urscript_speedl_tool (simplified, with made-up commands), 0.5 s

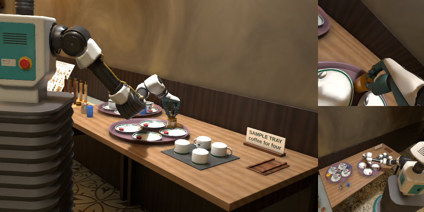R 87 442 1779, 14 99 6, 76 -15 63, 6, tips 16 35 124, 24 55 125, 7 58 125, -10 43 56, -22 41 51. Base. Camera 1320, 1 22 98, 100 -5 0

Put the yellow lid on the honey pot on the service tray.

speedl(in_tool([-0.002, 0.006, 0.008, 0.23, 0.10, 0.00]), a=5)
rq_move(255)
set_thumb([0.000, 0.000, 0.000])
set_index([0.000, 0.000, 0.000])
set_middle([0.000, 0.000, 0.000])
set_ring([0.000, 0.000, 0.000])
set_little([0.000, 0.000, 0.000])
set_base([0.000, 0.000, 0.000])
